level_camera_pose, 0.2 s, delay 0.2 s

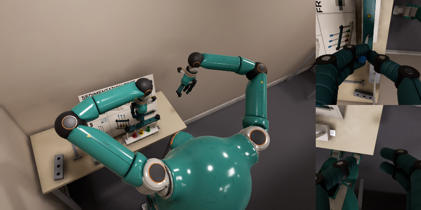R 257 790 704, 0 100 0, 75 0 67, 34, tips 0 -26 145, 12 25 147, -12 25 146. L 12 801 524, -6 100 3, 49 6 -87, 0, tips 0 5 144, 12 -7 145, -12 -11 147. Base. Camera 1888, 11 79 60, 99 -14 0
R564698426500600500575500567034t500500500i500500500m500500500 L503700381494600503549506413000t500500500i500500500m500500500 B500500500

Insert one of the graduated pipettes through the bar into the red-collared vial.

L503700381494600503549506413040t500527501i500475501m500480500
